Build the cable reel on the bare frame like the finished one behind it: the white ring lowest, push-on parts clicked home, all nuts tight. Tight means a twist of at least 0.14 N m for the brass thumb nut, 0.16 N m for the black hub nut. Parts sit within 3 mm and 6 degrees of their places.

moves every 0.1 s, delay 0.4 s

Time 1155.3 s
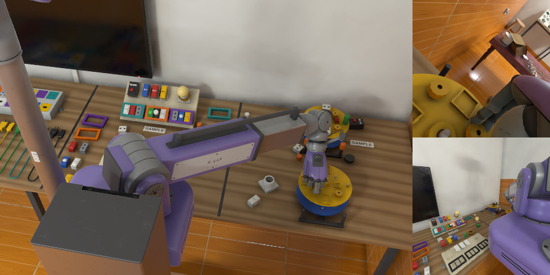C545 R589796487500600500492500400015t515532622i523561623m506563622r492528568l484530559e566740502

R499499500500521500500
R499499499500522500500
R499499500501521500500t511536481i498484495m499479490r500501498
R499499500501520501500
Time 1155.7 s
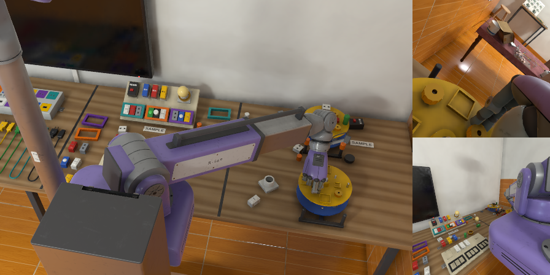C545 R589796487500600500475500403015t512532622i523560622m506564623r492528565l483531557e570740503

R499498500500519501500
R499498499500519500500t514535480
R499498500500518500500
R499498500500518500500t517534481i495485495
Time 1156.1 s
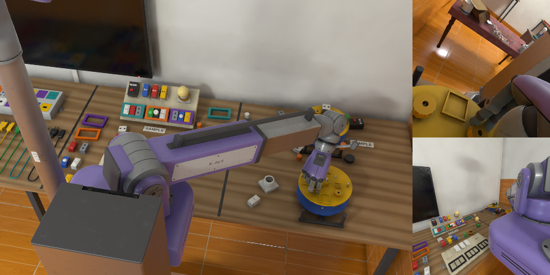C545 R589796487501600500450500414012t509534621i525558622m502562622r492528564l483531556e577740502

R499498499500516500500t512533482i495486495m506485492
hold
R498498499501504500500
Ri495487495m500479490
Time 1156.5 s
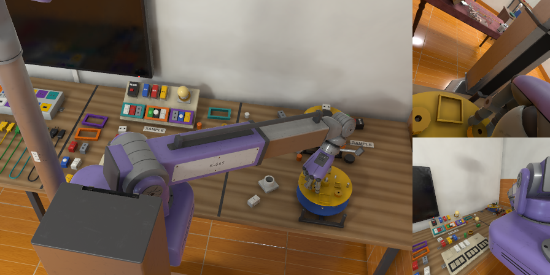C545 R589796487500600500432500426009t507535620i526558622m500560622r492529564l483531556e583740499

hold
Rt515531484i496488496
Rt508516495i499495499m502489496r500500499
Rt501500500i501500500m502500500r499500500
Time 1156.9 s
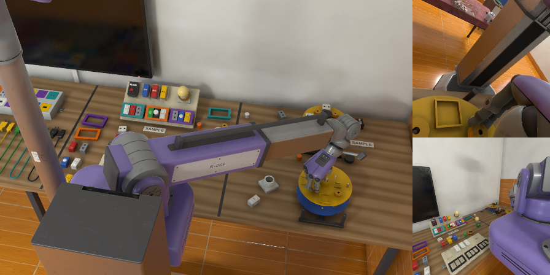C545 R589796487500600500423500437010t505536620i525557622m507565623r492529564l483531556e586740497

R498497501t501500500i500501500m502501500r499500500
Rt501500500m501501500r500500499
Rt501500499i499501500m501501499r500500499
Rt502499499i499502500m501501499r501500500l500500501
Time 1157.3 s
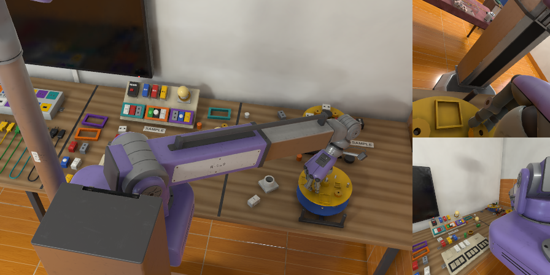C545 R589796486500600500423500437011t503535620i525556622m504565623r492529564l483531556e586740497

R498499501500500500500t503495500i500506501m501505500r500500502l500500502
Rt508492501i500513501m501508500r500501505l500500504
Rt509492502i498514500r499501505l500500507
Rt507496502i498508500r499502510l500500510
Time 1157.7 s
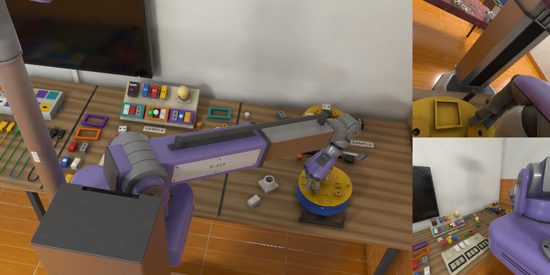C545 R589796487500600500423500437015t503533620i525558622m506567623r492529564l483531556e586740497

Rt504499501i499501499m499500500l500500505
R500497500t502498500i500500499m500501500r500502506
R498486502500497500500t501497500i500501500r500501503l500501502
R495477506500492500500t501497500m500501500l500501505
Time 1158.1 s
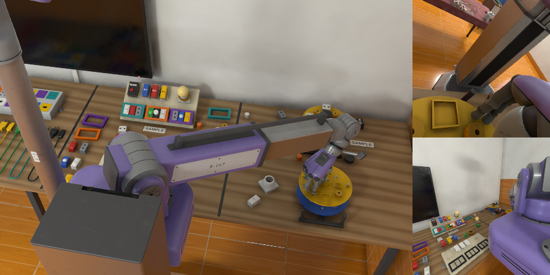C545 R589796487500600500422500437033t512525621i524572623m507575623r492529569l482531561e586740497

R486477516500479500500m500499500
R479485526500466500500m500498500
R474493532500459500500
R472497534500457500500
